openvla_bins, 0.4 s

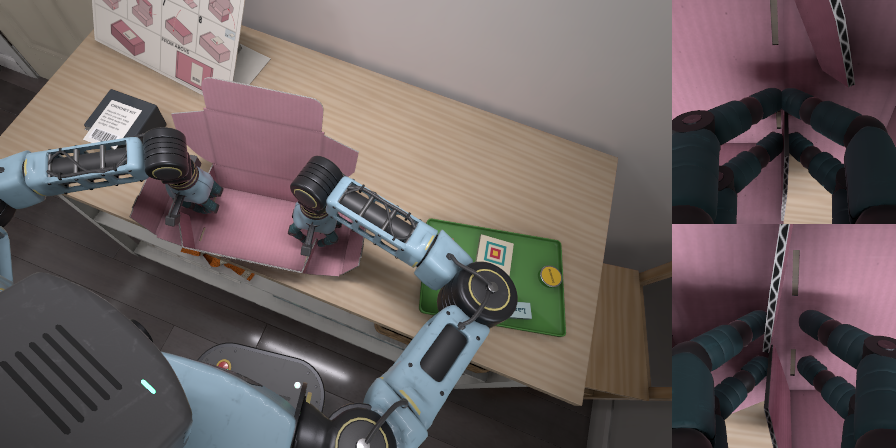R -44 19 877, -6 39 92, -98 -20 2, 17, tips 18 -16 131, 19 18 131, -19 18 131, -19 -18 131. L -283 -48 881, -3 29 96, -97 -23 3, 0, tips 18 4 128, 19 -7 128, -19 -6 130, -19 8 130. Base. Camera 862, 6 -38 -92

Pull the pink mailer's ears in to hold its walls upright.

123 128 129 128 128 128 4 128 134 128 128 124 128 128 125 128 128 132 128 128 128 128 128 128 128 2 128 132 129 128 123 130 128 123 130 128 133 130 128 128 128
